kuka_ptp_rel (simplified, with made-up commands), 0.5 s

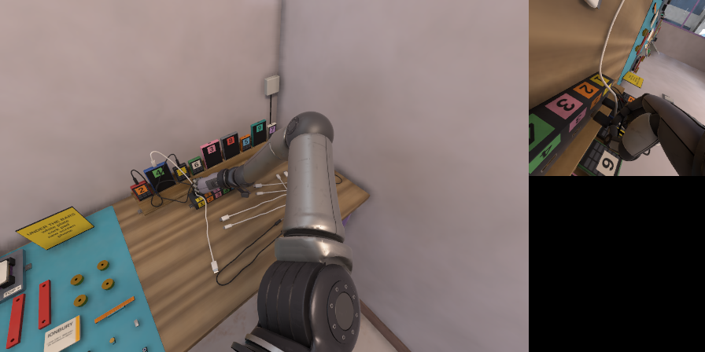R joints 135 67 -9 92 -97 36 -54, 520 -427 921, 81 -36 -46, 41 91 0, 0, tips 14 30 91, 16 44 92, 5 36 62, -8 34 56. Torso joints 817. Base. Head -63 46. Camera 87 -74 1491, 31 -61 -72, -89 -45 0

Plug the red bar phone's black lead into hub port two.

PTP_REL {A1 -0.78, A2 0.06, A3 0.57, A4 -0.30, A5 0.00, A6 0.15, A7 -0.01}
SET_thumb({thumb_x 0.3, thumb_y 4.5, thumb_z -1.1})
SET_index({index_x 1.0, index_y -4.4, index_z -2.4})
SET_middle({middle_x 0.0, middle_y 0.1, middle_z -4.9})
SET_ring({ring_x 0.0, ring_y 0.6, ring_z -4.6})
